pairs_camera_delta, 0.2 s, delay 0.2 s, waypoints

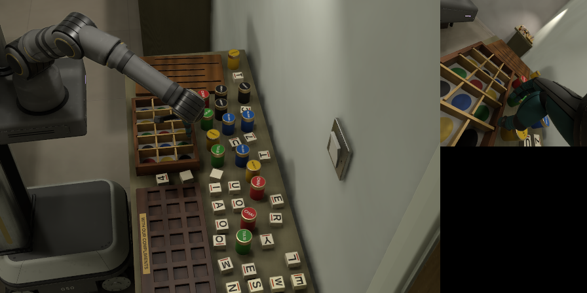R -82 -56 1468, -1 65 76, 7 -76 64, 43, tips 13 12 105, 18 67 105, 3 67 106. Base. Camera 1139, 3 -67 -74

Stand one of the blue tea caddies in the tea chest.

position x=+82 y=-33 z=+35 rotation rx=-1.9 ry=+10.2 rz=+12.3 grip=+3 thumb thumb_x=+0 thumb_y=-2 thumb_z=+0 index index_x=+0 index_y=+1 index_z=+0 middle middle_x=+0 middle_y=+1 middle_z=+0 | base forward=+0 left=+0 turn_left=+0.0
